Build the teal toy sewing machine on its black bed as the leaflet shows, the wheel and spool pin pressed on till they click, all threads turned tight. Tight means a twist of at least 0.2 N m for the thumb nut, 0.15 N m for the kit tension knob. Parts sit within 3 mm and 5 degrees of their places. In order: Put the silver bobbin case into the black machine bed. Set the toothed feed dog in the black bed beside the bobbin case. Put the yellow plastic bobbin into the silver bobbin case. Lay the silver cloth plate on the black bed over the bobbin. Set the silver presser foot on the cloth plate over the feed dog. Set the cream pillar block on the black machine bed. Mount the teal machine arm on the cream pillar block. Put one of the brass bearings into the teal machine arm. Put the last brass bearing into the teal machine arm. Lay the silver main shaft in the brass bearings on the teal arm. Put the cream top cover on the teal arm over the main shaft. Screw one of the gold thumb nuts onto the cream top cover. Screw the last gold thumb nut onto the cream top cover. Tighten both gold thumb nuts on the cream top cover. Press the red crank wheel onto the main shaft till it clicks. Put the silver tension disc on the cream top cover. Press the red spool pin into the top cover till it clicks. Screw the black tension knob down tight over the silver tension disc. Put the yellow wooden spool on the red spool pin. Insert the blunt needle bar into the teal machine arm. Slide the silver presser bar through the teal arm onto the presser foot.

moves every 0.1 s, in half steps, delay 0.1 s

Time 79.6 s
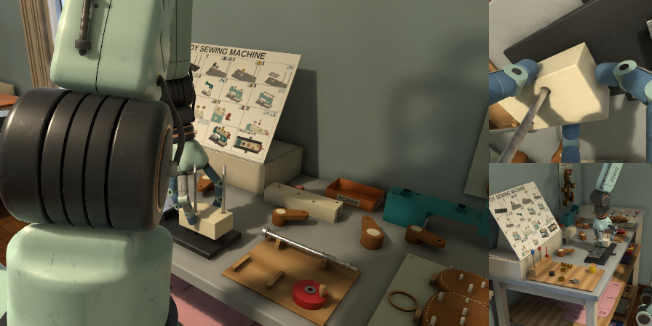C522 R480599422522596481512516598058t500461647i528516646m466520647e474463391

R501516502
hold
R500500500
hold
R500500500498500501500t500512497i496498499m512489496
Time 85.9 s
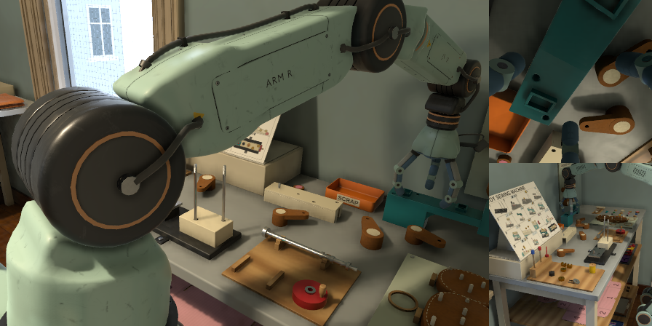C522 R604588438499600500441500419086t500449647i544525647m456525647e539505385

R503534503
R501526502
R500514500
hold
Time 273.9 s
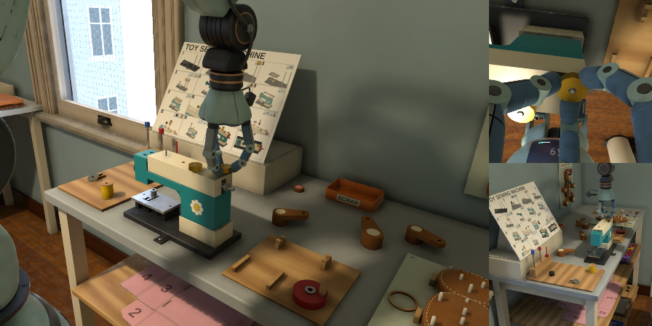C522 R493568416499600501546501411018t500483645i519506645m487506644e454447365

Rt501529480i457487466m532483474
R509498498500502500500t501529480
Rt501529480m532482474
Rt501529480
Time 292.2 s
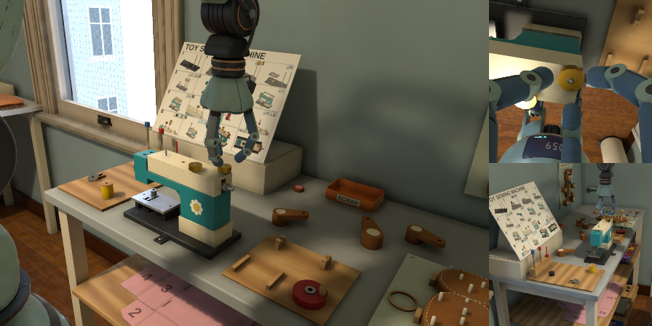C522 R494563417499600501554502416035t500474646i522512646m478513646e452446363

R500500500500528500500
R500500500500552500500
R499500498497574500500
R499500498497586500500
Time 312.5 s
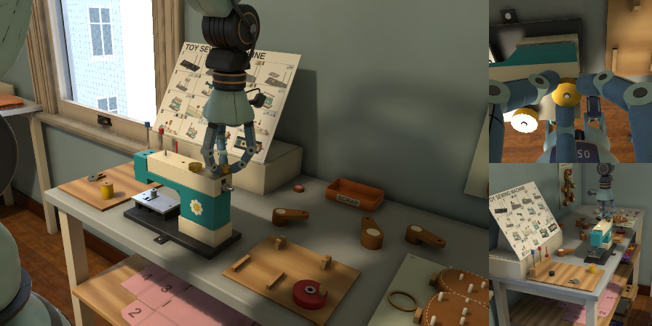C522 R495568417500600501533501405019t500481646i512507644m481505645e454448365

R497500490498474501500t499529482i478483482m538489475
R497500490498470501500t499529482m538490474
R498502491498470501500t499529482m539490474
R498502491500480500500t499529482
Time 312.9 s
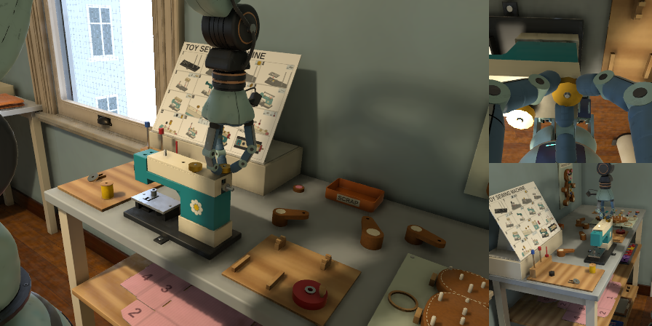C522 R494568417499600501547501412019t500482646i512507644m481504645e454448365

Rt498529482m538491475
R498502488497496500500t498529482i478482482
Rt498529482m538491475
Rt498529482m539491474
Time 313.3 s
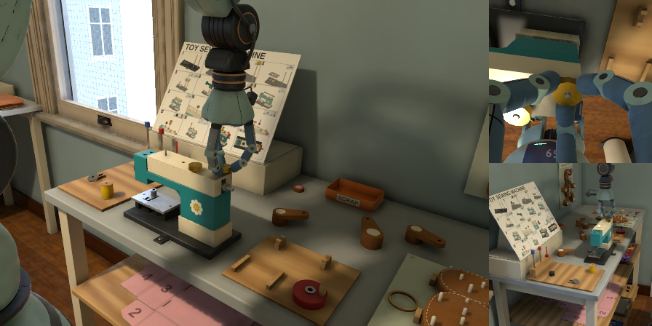C522 R494568417500600501552501415019t500482646i512507644m481505645e454448365

R499502490t498529482
Rt498529482
Rt498529482
Rt498528482i477483482
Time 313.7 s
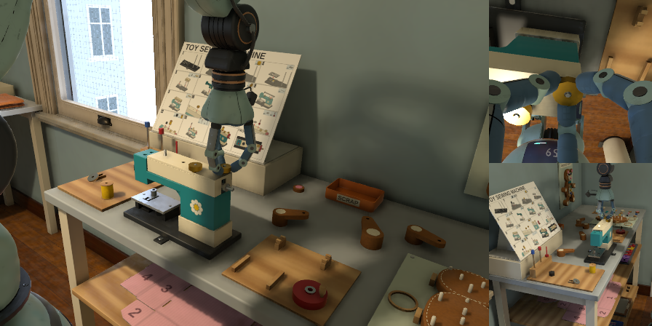C522 R494568417499600500552501415019t500482646i513506644m482506645e454448365

Rt498528482i477484482m537490474
Rt498528482
Rt498529482i475484481m538488473
Rt498530480i473484479m538487471
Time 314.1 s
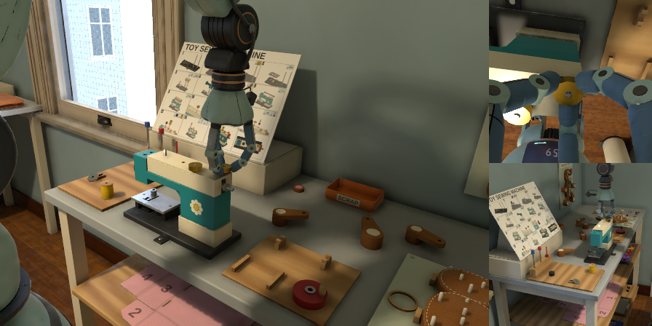C522 R494568417499600500552501415018t500482645i515504644m483507645e454448365

R502500490500490500500t498530481m538486471
R502500490500480500500t498530480
R504502492500472500500t498530480i473485479
R504502492497470500500t498530481
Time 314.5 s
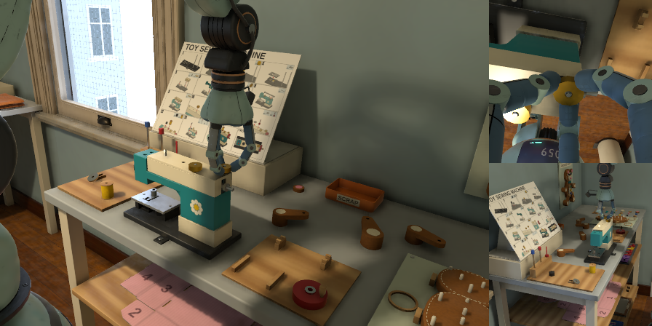C522 R494568417499600501559501419018t500482645i514505644m483507645e454448365

R504500492497476500500t498530480i472486479m538486470
Rt498530480m537484470
Rt498530481i471488480
Rt498530481i470490480m535482470
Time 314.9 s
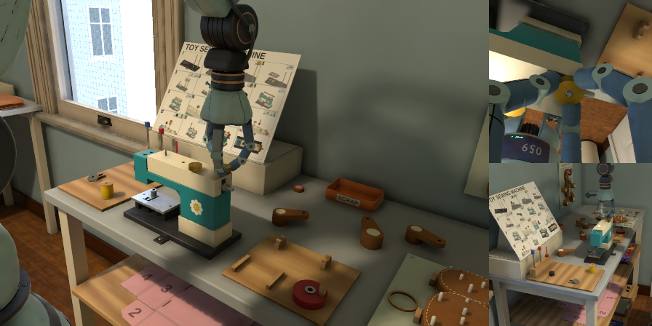C522 R494568417499600500569501427018t500482645i517502644m487510645e454448365

R505500493500498500500t498529482i471489481m533482472
Rt499515493i485495493m518490490
R503498497t500499500i499500500m500500501
R502498499t500498500i501501500m498501500
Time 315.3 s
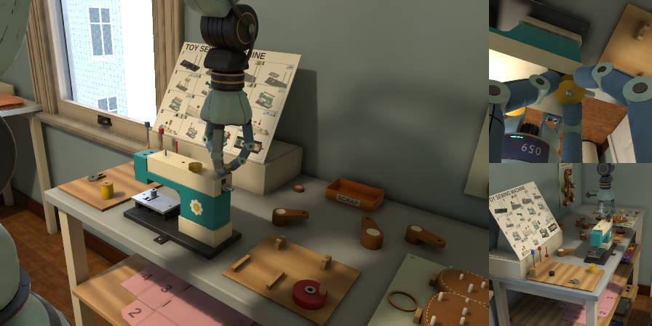C522 R494568416499600500569501428020t500481646i518502645m486510645e454448365

R498496501t500497500i503502500m497502500
Rt500497499m497502499
R498496501
R500492500t500499500i502503500m497501500
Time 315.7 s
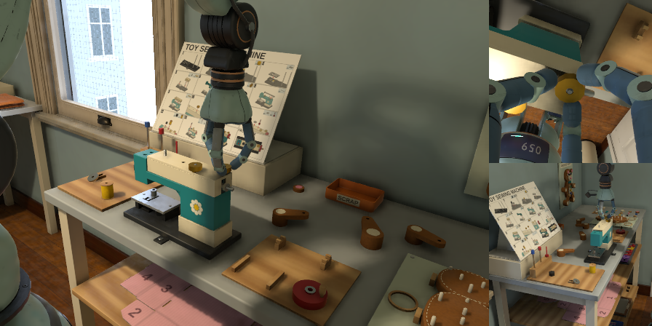C522 R494568417499600500569501428027t500477646i521504645m483512645e453447365

R500490500t500499501i502506501m497501501
R500488500t500498501i502507501m496501501
R500486500i501506501
R500486500m498500501
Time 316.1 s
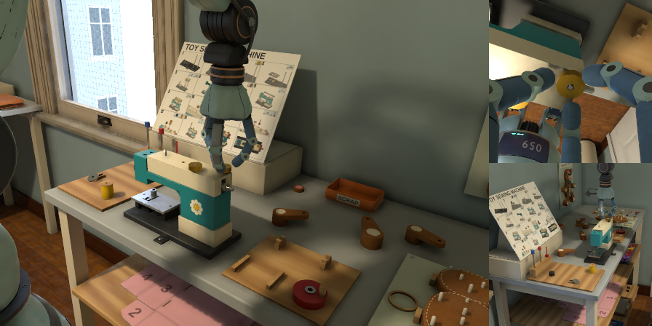C522 R494565417499600500569501428033t500475646i522510646m479513646e452447364

R500490500
R500494500
hold
hold
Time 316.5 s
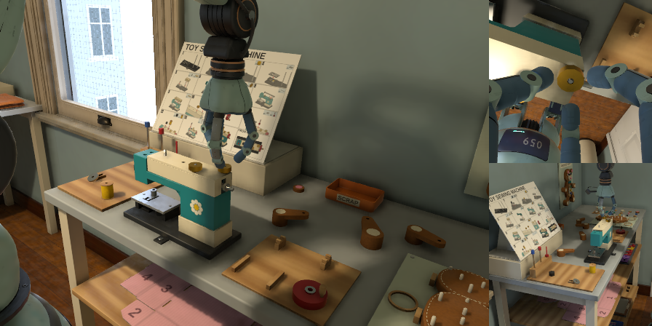C522 R494563417499600500569501428035t500475646i522512646m478513647e452446363

R497498500500502500500
R487486500500510500500i500501500
R473478502500518500500
R447484502500524500500
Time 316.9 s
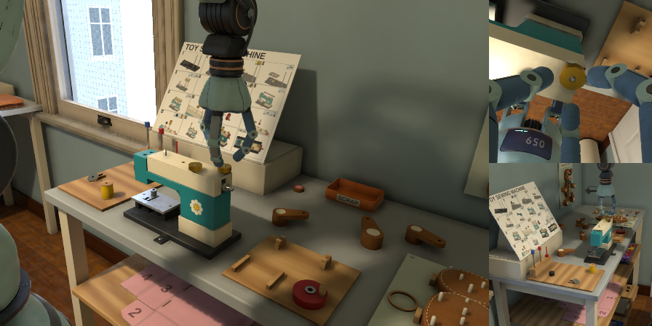C522 R491561417499600500564501423035t500475646i522513646m478513647e450445361

R432496502500528500500
R444512502500526500500
R472524500500518500500
R490520501498510501500
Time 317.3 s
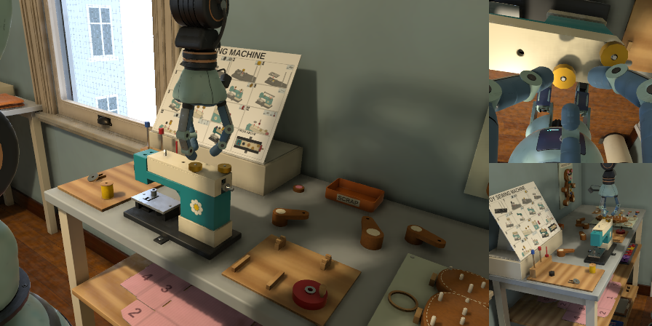C522 R480562417500600500551500414035t500475646i522513646m478513647e446444360

hold
hold
hold
R500504500500482500500
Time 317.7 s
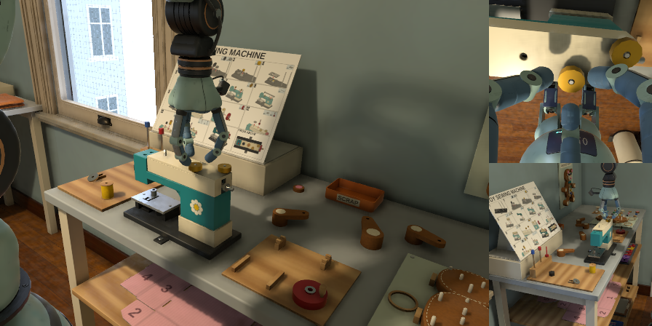C522 R479563417499600499548500412035t500475646i522513646m478513647e446444360

R500506500500462500500
R500506500500450500500
R500508500501448502500
R500516500501464502500
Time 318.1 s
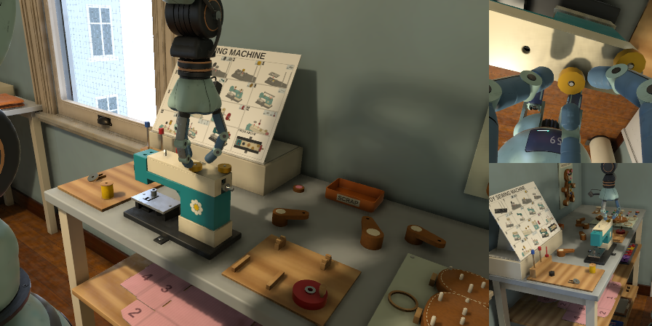C522 R479565417500600500571500430035t500475646i522513646m478513647e447444361

R502520499500486500500
R502514499
hold
hold
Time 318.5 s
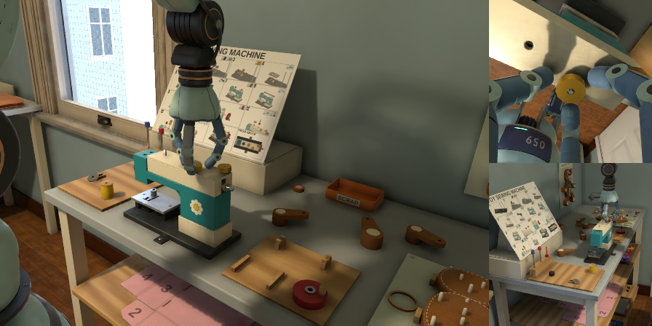C522 R480568417499600500578500438035t500475646i522513646m478513647e448445363

Rt500504500i496498500m504497500
hold
Rt500504500m504497500
Rt500504500i496498500m504498500
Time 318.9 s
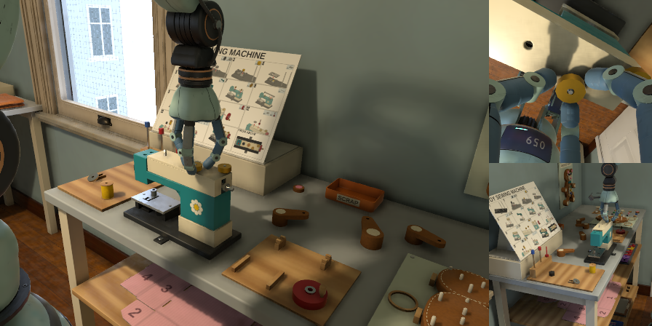C522 R480568417499600500578500438027t500478646i519511646m482510647e448445363

R500500500500498500500t500504500i497498500
Rt500503499i496497499m505497498
Rt500515492i480488488m521488487
Rt500526484i468481475m533481474
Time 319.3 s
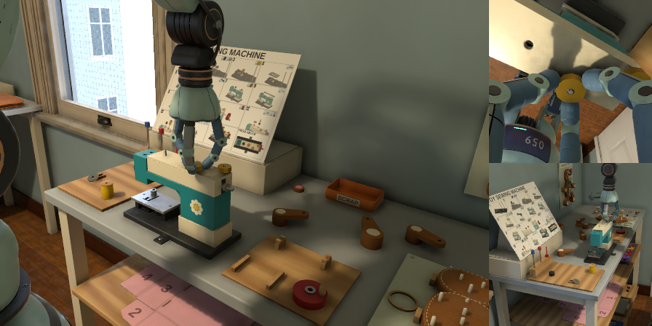C522 R480568417499600500579500438021t500482646i517509646m484509646e448445363

Rt500526484i468482474m533481473
R500500500i469484476
Rt500526484i467484475m534480472
R502500499t500527482i466484472m536479469
R503502497t500528482i465483472m536479468
R505500496500494500500
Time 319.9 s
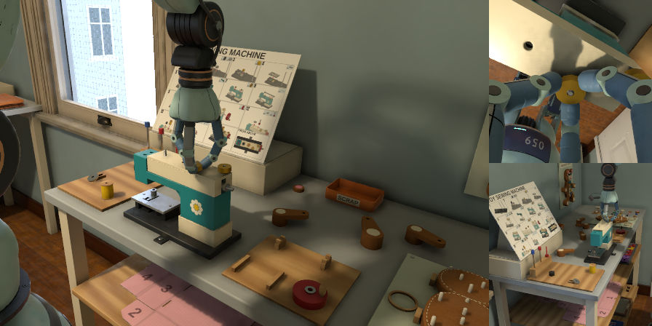C522 R480568417499600500579500438018t500483645i516507644m485509646e448445363

R506500495500488500500t500529481i464483471m537478467
R506500495500482500500i464484470m537479466
R506500495500476500500t500530480i464484471
R505500496500474500500m538480466
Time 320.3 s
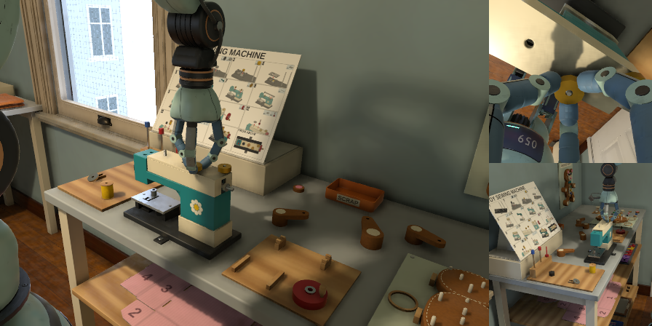C522 R480568417499600500586501449018t500482645i514507644m484507645e448445363

R505500496502474499500
R505500496502472499500t500532479i464484470m540480465
R505500496500474500500
R505500496499484498500
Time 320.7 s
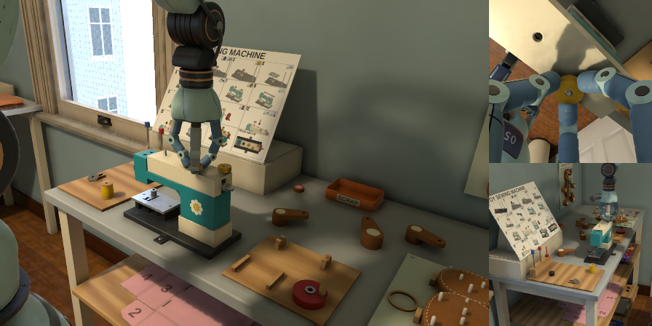C522 R480568417499600500593501464018t500482645i514507644m484507645e448445363

hold
R506500495500498500500
hold
hold
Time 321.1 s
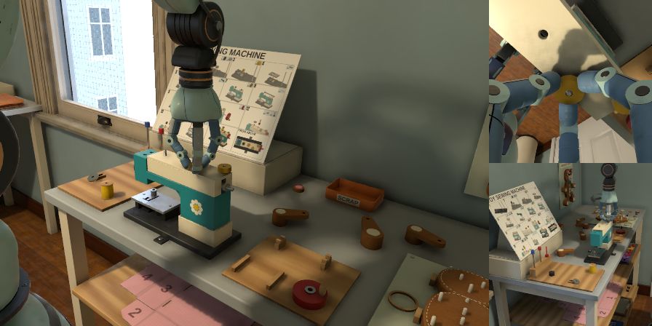C522 R480568417499600500595501469018t500482645i514507644m484507645e448445363

R506500495500488500500
R506500498500476500500
R506500498500472500500
R506500498502474499500
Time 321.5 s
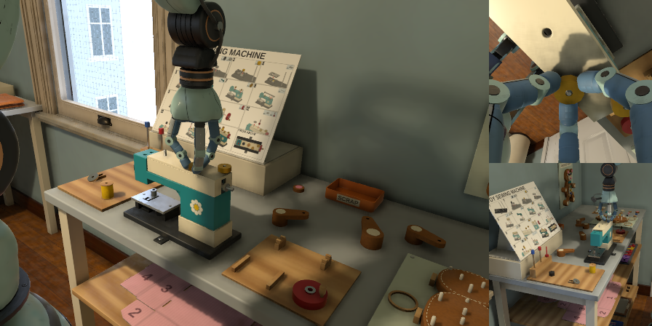C522 R480568417499600500598501479018t500482645i514507644m484507645e448445363

R506502498502484499500
Rt500531479i464485471m539480465
hold
hold
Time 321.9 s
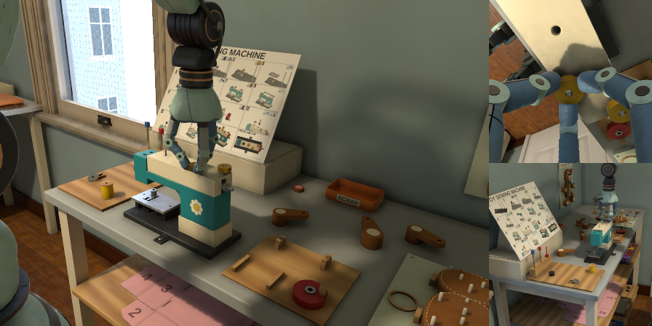C522 R480568417499600500599501489018t500482645i514507644m484507645e448445363

hold
hold
Rt500532478i464485470m540479464
hold
R506500498t500522487i474488483m529485479
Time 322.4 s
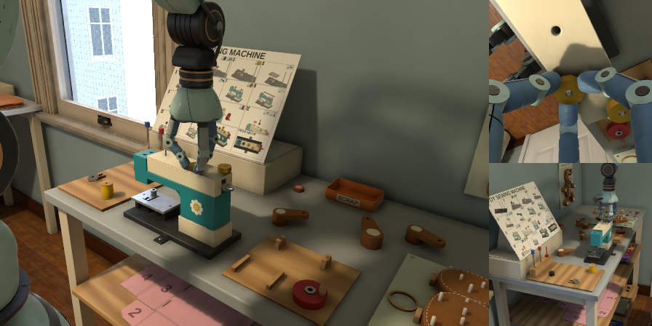C522 R480568417499600500599501489018t500482645i514507644m484507645e448445363

R505500496t500505498i493497497m508496497
R503498497t500499500i501501500m499501500
R499498498t500497500i502502500m497502500
R497498500t500497500i502502500m497502500
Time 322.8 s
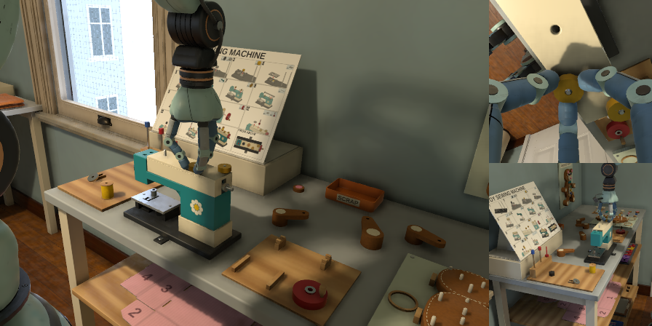C522 R480568417499600500599501489024t500479646i517508645m482508646e448445363

R497496500
R499494498t500500499
R500492500
R500490500t500501500
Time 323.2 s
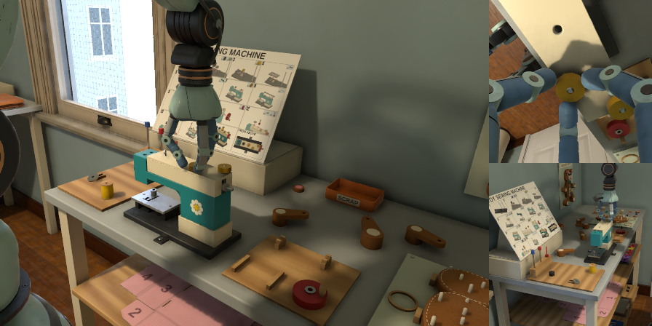C522 R480567417499600500599501489027t500478645i518509645m480509646e447445362

R500486500t500499501i502502500m498502500
R500486500t500498501m498503500
R500488500t500497501i503503501
R500490500m499502501
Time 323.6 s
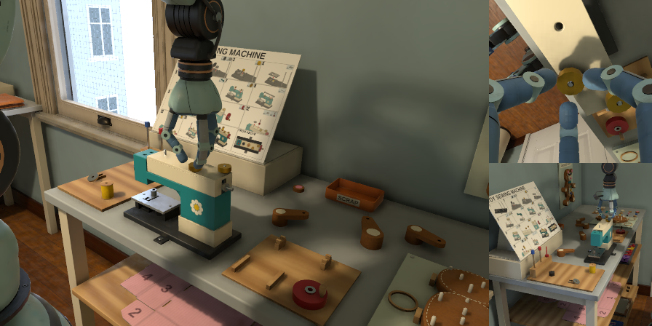C522 R480564417499600500599501489031t500477646i520511645m479511646e446444360

Ri502502501
hold
Rt500499500m500501500
hold
R500498500t500491500i508504500m493504500
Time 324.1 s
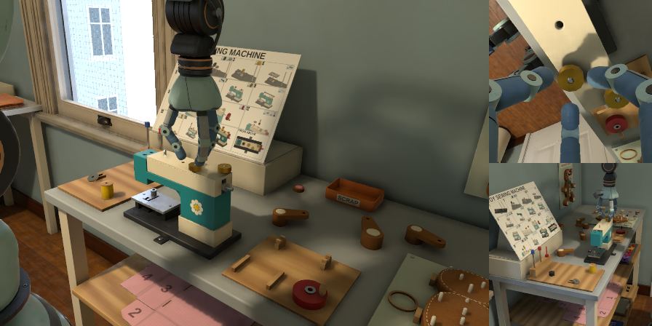C522 R480563417499600500599501489035t500474646i522513646m478513647e446444360

R498492501499498498500t500480500i518510500m482510500
R495486504t500470500i527515500m473515500
R488486507500496500500
R482488513i513508500
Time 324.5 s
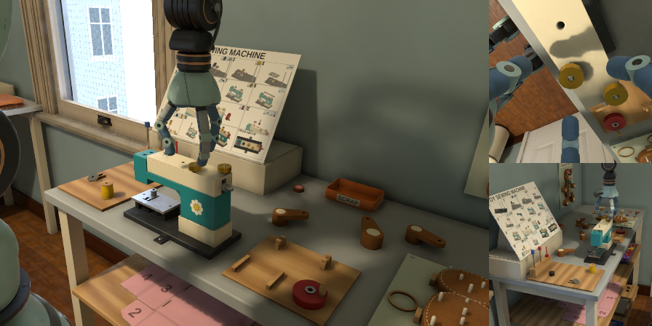C522 R478561418500600500600500491090t500446647i545526647m455526647e445443359

R474494519500496500500
R467498523500496500500
R462500526500494500500
R462500526500494500500
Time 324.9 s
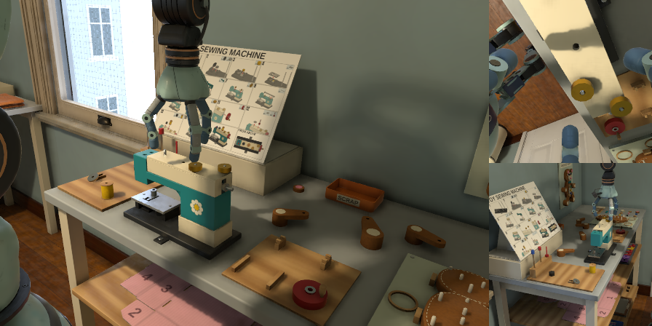C522 R472560422500600500600500494099t500443646i550529647m450528647e444443360

R461500528500494500500
R461502528501494502500
R462508526501494502500
R465516524500494500500
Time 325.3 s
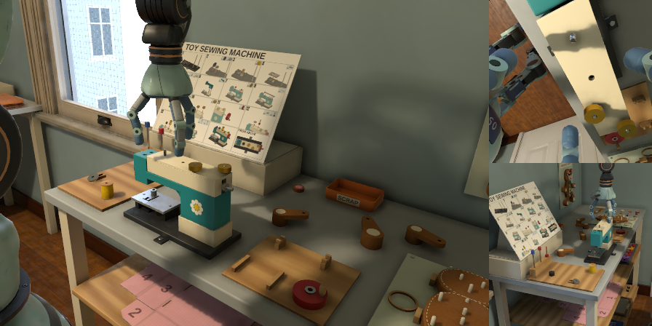C522 R462561429500600500600500499099t500443646i550529647m450529647e443444363

R470526523500494500500
R476532518500494500500
R485532510500494500500
R492530506501494502500
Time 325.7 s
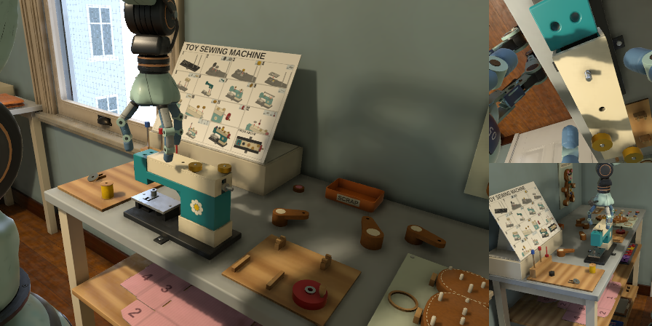C522 R458567432500600499600500503099t500443646i550529647m450529647e443446369

R497528503501496502500
R498522501
R500516500502498499500
R500512500
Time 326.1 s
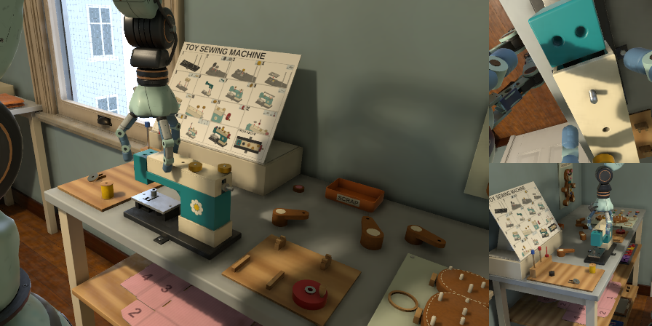C522 R458572433500600500600500505099t500443646i550529647m450529647e443448372

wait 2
R500500500
hold
R499500498
R497500497
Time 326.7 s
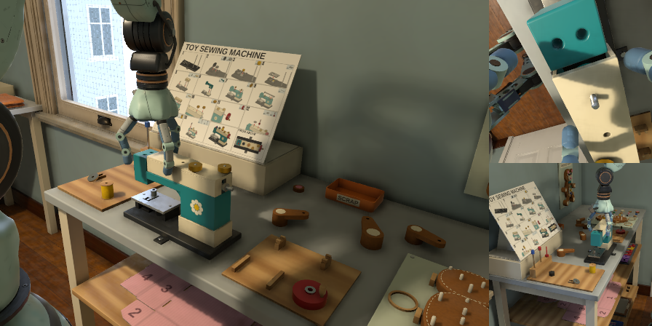C522 R457573432500600500600500506099t500442646i550529647m450529647e443448372

R496500495
R495500494
R495500494
hold
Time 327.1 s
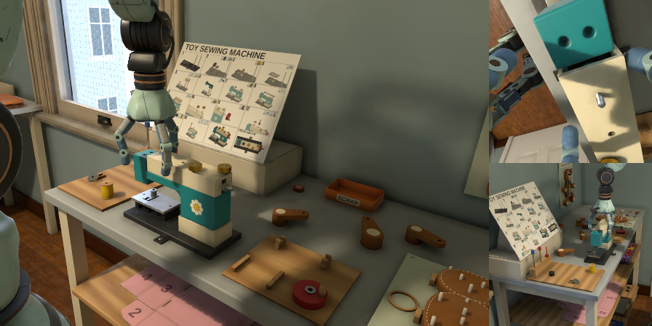C522 R456572431500600501600499506100t500442646i551529647m450529647e443448371

hold
R500500497
R499500496
R497500497i499499499
hold
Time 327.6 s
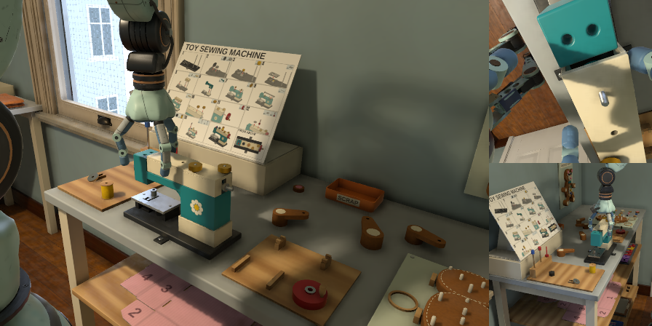C522 R456573431500600501600500506101t500442646i552530646m450529647e443447371

Ri497498500
hold
Ri496497500
R499500498
R497500497
hold
Ri495497501
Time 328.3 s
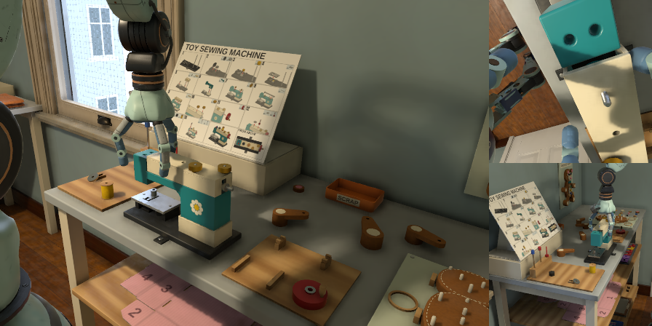C522 R456573430500600501600500506101t500442646i552531646m450529647e443447371

Ri494496501
hold
R499498498
R501492502i494495501
R503486503i493495501
R503478503
R500474500
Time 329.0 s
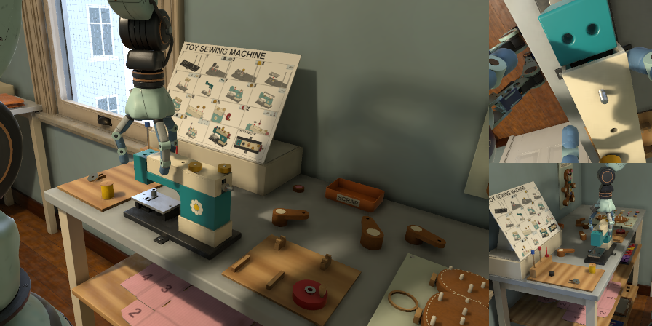C522 R456571431500600500600500506099t500442646i550529647m450529647e443447370

R499482498i495496500
R500494500i499499499
Ri503502499
Ri505503500
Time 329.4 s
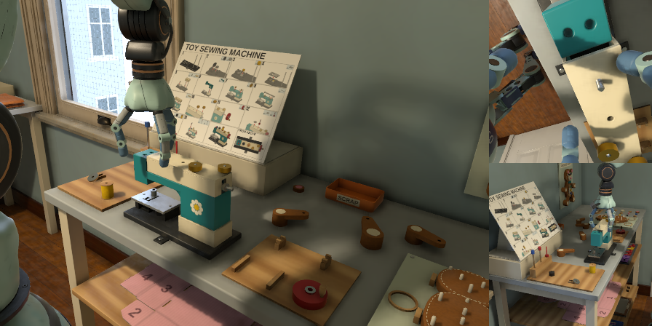C522 R456568431500600501600500506096t500442646i546526647m450529647e442446368

R500498500t500506500i494497500m505497500
R500494500t500513500i489494500m510494500
R502488499500498500500m510494500
R503482497500496500500t500511500i489494500m510494500
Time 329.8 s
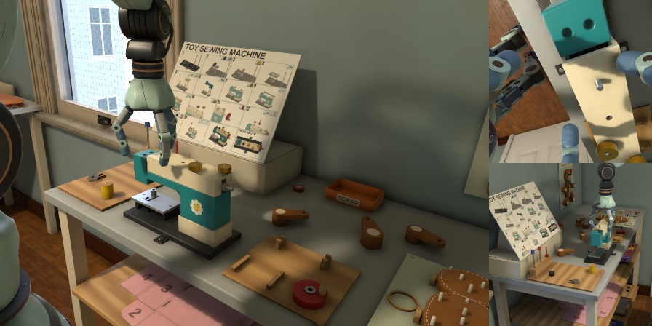C522 R456567431500600500600500506081t500451646i541523647m456525647e442446367

R507478496500496500500t500511500i489494500m511494500
R515476493498494501500t500511500i489494500m511494500
R521478488498494501500t500512500i489494500m511494500
R527482483500494500500t500511500i495497500m511494500
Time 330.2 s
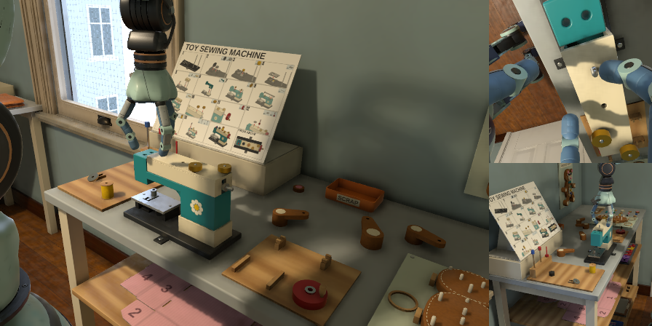C522 R459561429500600500599500510050t500467646i527516647m470517647e442444363

R533488477500492500500t500505500i496497500m505497500
R538492476500492500500i499499500
R537496479500494500500t500507498i488493496m510495496
R539500478499494498500t500501500i498499500m502499500
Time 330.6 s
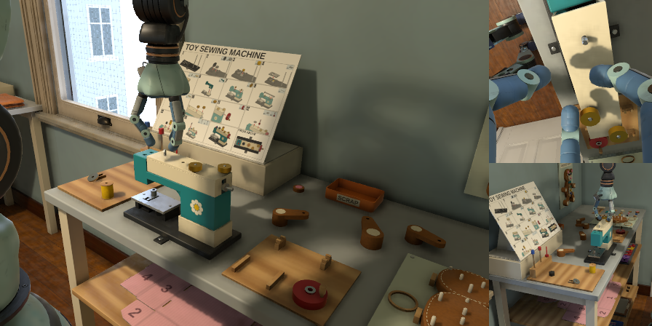C522 R466559425499600501599500515039t500472646i523513647m476514647e443443360

R538500476499494498500t500508498i490495496m511494496
R538500476500494500500t500498501i504503501m497502501
R536500478500494500500t500498501
R531502481
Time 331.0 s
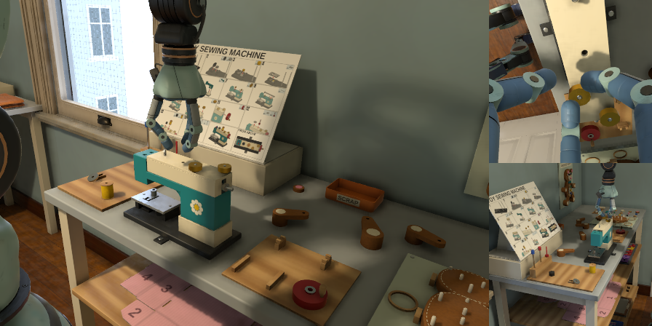C522 R474559420499600501598501519028t500476646i518510645m482511645e444443358

R527506485499496498500
R518512490500494500500
R512516493500494500500
R505516496
